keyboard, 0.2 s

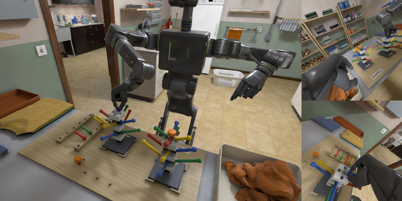R -140 419 649, -9 99 -8, -90 -4 44, 0, tips 15 37 123, 16 59 125, 6 44 67, -10 41 59, -20 38 54. L 365 331 609, -42 91 2, 61 26 75, 18, tips 15 -24 124, 16 -70 125, 6 -44 74, -10 -40 66, -22 -39 60. Base. Camera 644, 1 50 86, 100 -2 0

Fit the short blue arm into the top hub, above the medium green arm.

R> a1 r10 s1 L> s1 x1
